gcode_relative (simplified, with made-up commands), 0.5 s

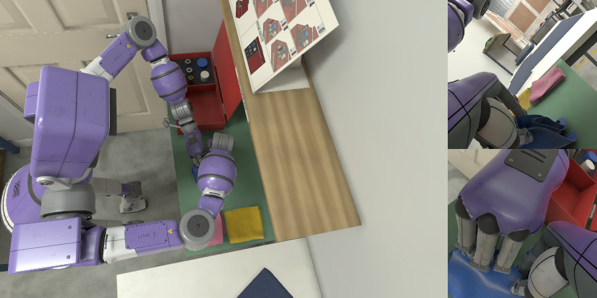R 492 89 76, 11 -37 -92, -7 92 -38, 0, tips 15 34 124, 21 48 125, 5 49 126, -13 47 122. L 426 83 77, 29 -38 -88, -6 91 -41, 0, tips 14 -37 124, 21 -53 125, 3 -50 127, -13 -48 122. Base. Camera 364 -248 1113, 15 34 -93, 98 -15 11

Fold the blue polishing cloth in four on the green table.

T1 G91 G1 X-0.2 Y5.8 Z0.0 A0.1 B-0.1 C-0.1 S0.2
T2 G91 G1 X0.4 Y5.8 Z-0.8 A0.4 B-0.1 C0.0 S0.0
